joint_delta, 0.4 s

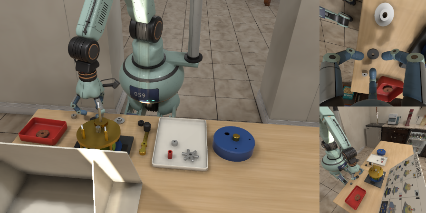R joints 12 15 114 3 40 -6, 400 -86 29, -1 0 -100, 99 -13 -1, 45, tips 0 -31 133, 26 15 133, -26 15 133. Torso joints 158. Base. Camera 1197 334 661, -80 -18 -57, -22 98 0

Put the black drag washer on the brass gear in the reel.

R499531508503461498501t500499500i500500500m500500500
